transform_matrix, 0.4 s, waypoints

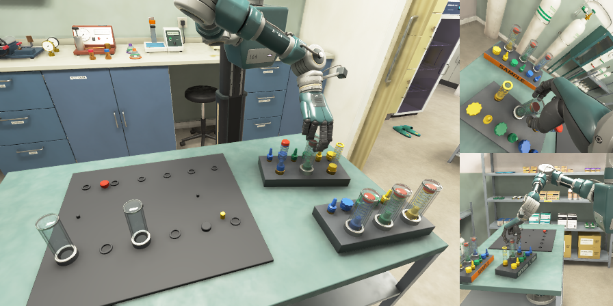R 542 -69 144, 0 0 -100, 96 -27 0, 42, tips 15 18 124, 23 76 125, 6 75 125, -10 41 64, -22 40 57. Base. Camera 952 -562 501, -72 39 -57, 45 89 4
matrix: 0.272 0.962 -0.002 0.542 0.962 -0.272 -0.001 -0.069 -0.001 -0.001 -1.000 0.144; gripper: 0.042; thumb: 0.015 0.018 0.124; index: 0.023 0.076 0.125; middle: 0.006 0.075 0.125; ring: -0.010 0.041 0.064; little: -0.022 0.040 0.057
base: 0.000 0.000 0.000

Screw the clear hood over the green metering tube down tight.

matrix: -0.472 0.881 -0.001 0.543 0.881 0.472 0.000 -0.070 0.000 -0.001 -1.000 0.144; thumb: 0.015 0.019 0.124; middle: 0.007 0.075 0.125; ring: -0.010 0.040 0.066; little: -0.021 0.040 0.059
